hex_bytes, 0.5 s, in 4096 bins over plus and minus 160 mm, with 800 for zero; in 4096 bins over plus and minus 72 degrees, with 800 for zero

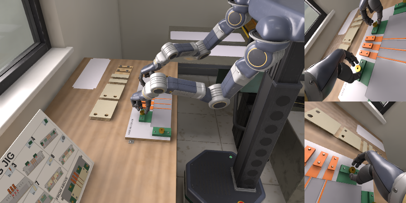R -20 699 1096, 1 100 0, -95 1 31, 27, tips 15 26 125, 24 67 125, 6 68 125, -10 42 57, -22 41 52. L -40 698 871, 0 100 0, 69 0 -73, 27, tips 15 -26 124, 24 -68 126, 5 -67 125, -10 -43 56, -22 -41 51. Base. Camera 1578, 0 60 80, 100 -1 0

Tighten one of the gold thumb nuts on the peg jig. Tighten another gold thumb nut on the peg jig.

7EE7FB7FF8057F9259B7780080080080080080080D7FD7FD8027FE8358077DE84A8087F17FA7F77FF1D2B7F80080080080080080080D7FA80080280483A803817841800800800
